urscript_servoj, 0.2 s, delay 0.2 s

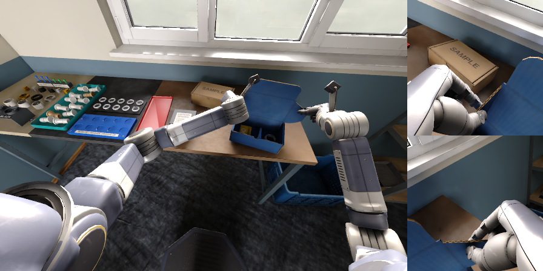R joints 53 48 -54 98 18 -68 89, 634 -305 178, 64 42 -64, 55 -83 0, 0, tips 14 41 123, 16 53 126, 6 45 63, -10 43 56, -22 42 51. L joints 4 64 -66 79 5 -78 127, 654 -56 173, 56 -53 -64, -69 -72 -1, 0, tips 17 -39 124, 18 -54 126, 7 -45 63, -10 -42 56, -22 -42 51. Torso joints 501. Base. Head 10 50. Camera 110 12 578, 63 11 -77, 17 -99 0
servoj([0.9185, 0.8330, -0.9390, 1.7134, 0.3228, -1.1913, 1.5549]) # right
rq_move(255) # right
set_thumb([0.014, 0.041, 0.123]) # right
set_index([0.016, 0.053, 0.126]) # right
set_middle([0.006, 0.045, 0.063]) # right
set_ring([-0.010, 0.043, 0.056]) # right
set_little([-0.022, 0.042, 0.051]) # right
servoj([0.0638, 1.1166, -1.1505, 1.3747, 0.0889, -1.3659, 2.2104]) # left
rq_move(255) # left
set_thumb([0.017, -0.039, 0.124]) # left
set_index([0.018, -0.054, 0.126]) # left
set_middle([0.007, -0.045, 0.063]) # left
set_ring([-0.010, -0.042, 0.056]) # left
set_little([-0.022, -0.042, 0.051]) # left
set_torso([0.501])
set_base([0.000, 0.000, 0.0000])
set_head([0.1729, 0.8742])

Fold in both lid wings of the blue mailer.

servoj([0.8361, 0.8068, -0.9544, 1.7617, 0.1148, -1.3229, 1.7434]) # right
set_thumb([0.019, 0.054, 0.118]) # right
set_index([0.020, 0.035, 0.118]) # right
set_middle([0.007, 0.045, 0.063]) # right
set_little([-0.021, 0.042, 0.051]) # right
servoj([0.0124, 1.1439, -1.1582, 1.3328, 0.0828, -1.4126, 2.2696]) # left
set_thumb([0.017, -0.055, 0.117]) # left
set_index([0.019, -0.035, 0.119]) # left
set_ring([-0.011, -0.042, 0.056]) # left
set_little([-0.021, -0.041, 0.051]) # left
set_base([0.000, 0.000, 0.0002])
set_head([0.1713, 0.8740])
